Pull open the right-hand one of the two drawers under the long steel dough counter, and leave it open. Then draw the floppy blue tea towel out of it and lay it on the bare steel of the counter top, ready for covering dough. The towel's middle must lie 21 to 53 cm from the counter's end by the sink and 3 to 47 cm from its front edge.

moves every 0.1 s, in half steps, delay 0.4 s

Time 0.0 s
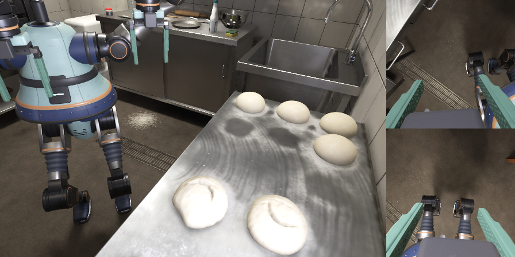C535 R405571377501600500405501470080e335524388 L473564425501600500405501469080e486522494

hold
L503500501
L509504505
L522512509499498498500
L536520514498496496500e512520521
L547528519497496495500e513528527
L553538523497498495500e519540531
L557550526499498494500e524550531
L557560526499500494500e526558530
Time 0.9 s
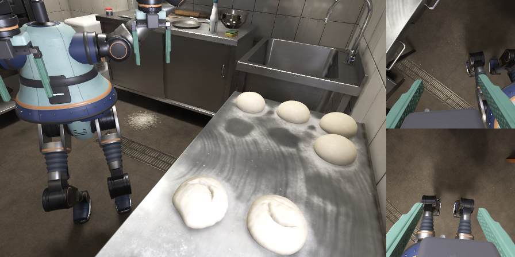C535 R405571377501600500405501470080e335524388 L475566426501600499405501469080e487524495

L553572523499506494500e526568527
L546580518501510493500e528576517
L532584507501514493500e528580507
L520586495501522493500e527582496
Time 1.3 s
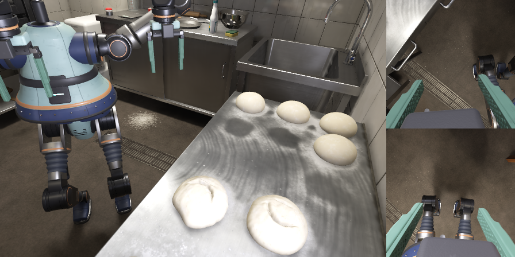C535 R405571377501600500405501470080e335524388 L486574431505600498406504467080e491532501

L507586481500528491500e526584481
L493580468498532487500e525582468
L481570456498536486500e520578459
Re502502499 L470556448495538485500e516568450
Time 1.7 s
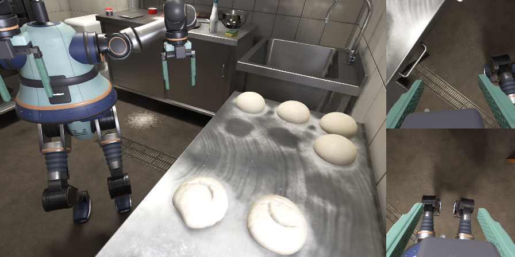C535 R405571377501600500405501470080e335524388 L495588435509600497404507472080e497549505

L462546440492540484500e513560445
L459530438491540482500e510546442
L456522441491538482500e505534442
L456512446491536482500e504522443
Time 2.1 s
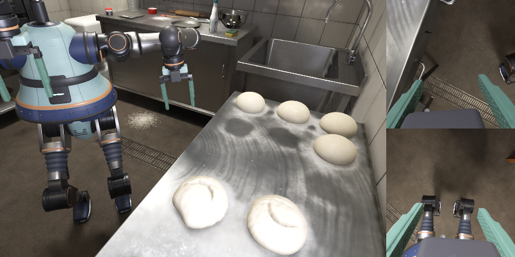C535 R405571377501600500405501470080e335524388 L495607428516598493401516496080e503566499

L460504453490532485500e502516453
L466500461491526486500e497514457
L473498471493520490500e499508470
L480500481495514494500e497502479
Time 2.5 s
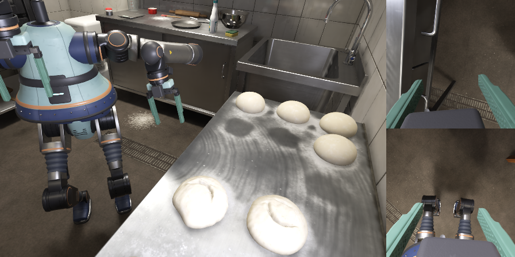C535 R405571377501600500405501470080e335524388 L486615415525595482407529524080e505577487

L489500490
L496500497499502498500
hold
hold
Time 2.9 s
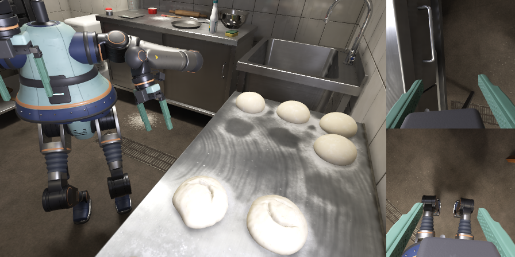C535 R405571377501600500405501470080e335524388 L478615407530591471417540539080e505580477

L506514480502496490460
L510532457504490480460
L513548440507486472460e482526411
L516554432507486468463e476504405
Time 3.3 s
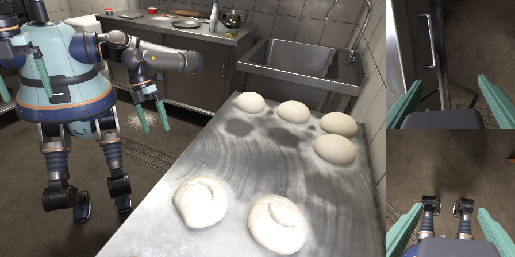C535 R405571377501600500405501470080e335524388 L477615405531590469419542542080e504580476

L518556427508484465500e467498398
L520556426508484465500e458510405
L523556433505486469500e456520422
L530558443504490476495
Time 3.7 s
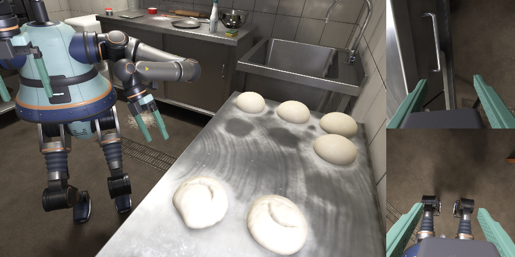C535 R405571377501600500405501470080e335524388 L479622398543586474423551538062e502585463

L540556463502494486500
L546552480499498494496
L542542491
L531530496
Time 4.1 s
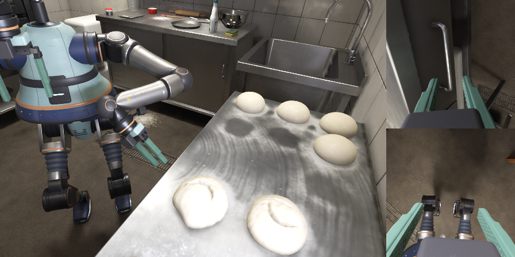C535 R405571377501600500405501470080e335524388 L483634382566574484433567533034e493587443

L516516497
hold
hold
L500500500500500500474
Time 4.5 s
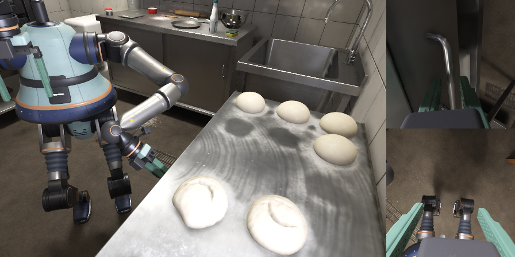C535 R405571377501600500405501470080e335524388 L492644377571569487437571532026e491591441

hold
hold
hold
hold
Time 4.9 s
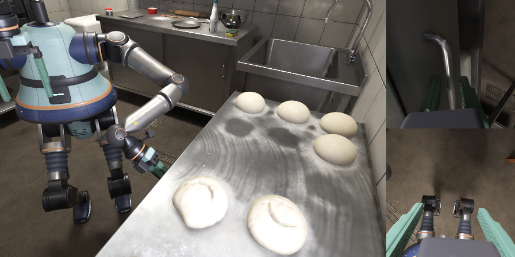C535 R405571377501600500405501470080e335524388 L494646376571569486437571532026e491591442

hold
hold
hold
L471500514503500505500
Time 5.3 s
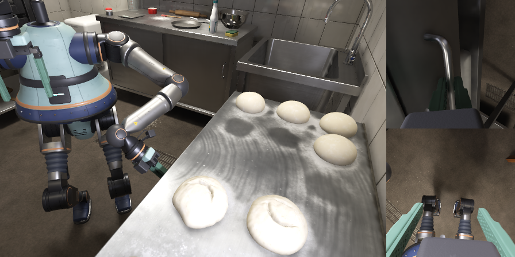C535 R405571377501600500405501470080e335524388 L494647376571569487437571532010e491591442

L443500530504500509500
L416500543504502513500
L405500548506502517500e492506493
L400500550506502517500e491492482
L400500550506502517500e489478472
L402500550506502517500e485468465
